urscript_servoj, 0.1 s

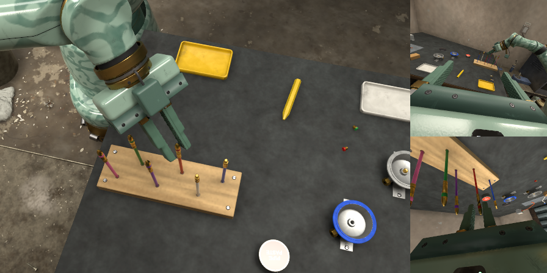R joints 144 37 -105 103 103 -82 89, 679 -153 142, 65 4 -76, -7 100 -1, 18. L joints -48 72 101 141 141 -35 172, 454 259 241, 67 -74 -10, -74 -67 6, 110. Torso joints 104. Camera 861 -239 627, -32 24 -92, 60 80 0
servoj([2.5149, 0.6399, -1.8368, 1.7890, 1.7961, -1.4383, 1.5461]) # right
rq_move(213) # right
servoj([-0.8460, 1.2623, 1.7668, 2.4630, 2.4621, -0.6143, 3.0104]) # left
rq_move(0) # left
set_torso([0.104])

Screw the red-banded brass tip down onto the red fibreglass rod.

servoj([2.3979, 0.5518, -1.6702, 1.4351, 2.2569, -1.7221, 1.0346]) # right
servoj([-0.8457, 1.2624, 1.7652, 2.4627, 2.4635, -0.6144, 3.0082]) # left
